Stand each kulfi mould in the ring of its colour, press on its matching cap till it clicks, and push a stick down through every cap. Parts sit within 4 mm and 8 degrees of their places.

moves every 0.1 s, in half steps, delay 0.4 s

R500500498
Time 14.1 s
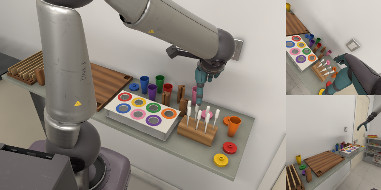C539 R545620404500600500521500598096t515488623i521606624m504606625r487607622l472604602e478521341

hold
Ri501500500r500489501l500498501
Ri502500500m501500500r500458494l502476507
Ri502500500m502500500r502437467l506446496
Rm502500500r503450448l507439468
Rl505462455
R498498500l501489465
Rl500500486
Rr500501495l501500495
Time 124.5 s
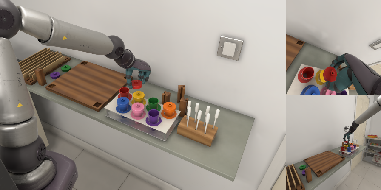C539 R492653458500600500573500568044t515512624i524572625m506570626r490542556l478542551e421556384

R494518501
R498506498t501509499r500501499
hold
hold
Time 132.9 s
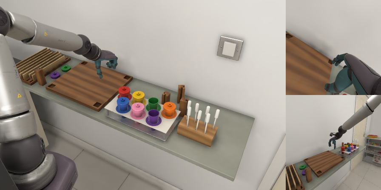C539 R458662493507599508556490582068t515505625i524588625m506589625r490540566l479539559e404565401

R394528576496472502500
R394526578496474502500
R394526578496476502500
R392526576498476504500
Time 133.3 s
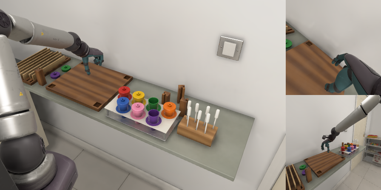C539 R438667508504600505542493591068t515505625i524588625m506589625r490540566l479539559e400570408

R394526576498478504500
R396526576498480504500
R396526574498482502500
R403526569498484502500
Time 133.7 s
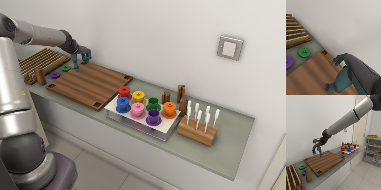C539 R420672521503600503528497596068t515505625i524588625m506589625r490540566l479539559e398577416

R425532551500488502500
R452534533500492502500
R478526516
hold
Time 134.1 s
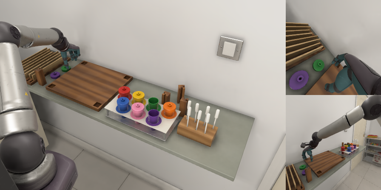C539 R402677535501600501516499599068t515505625i524588625m506589625r490540566l479539559e395588424

R498504500
hold
hold
R500512496t500504500i500495500m500495500
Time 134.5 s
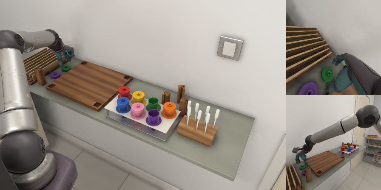C539 R394682540501600500512500599068t515505625i524588625m506589625r490540566l479539559e393597430

R501526494
R501532494t500504500i500495500m500495500
R500528496t500504500i500495500m500495500
R500516498t500504500i500495500m500495500
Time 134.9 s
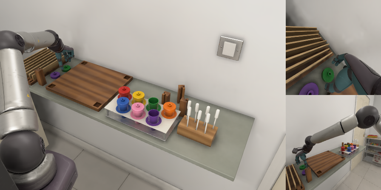C539 R393683541500600500512500599068t515505625i524588625m506588625r490540566l479539559e393598430

Rt500504500i500495500m500495500
Rt500504500i500495500m500495500
R502498496t500504500i500495500m500495500
Rt500504500i500495500m500496500
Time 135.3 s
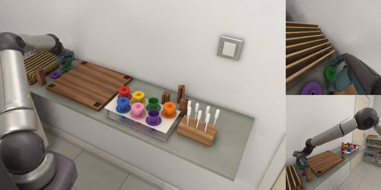C539 R393688540500600500512500599056t515511625i524581625m506581625r490540566l479539559e392599431

R502494496t500501500i500499500m501500500
R502476496t500505500i499498500m500499500r500500499
R507452493t501510499i499497499m500497499r500500497l501500497
R524426480500502500500
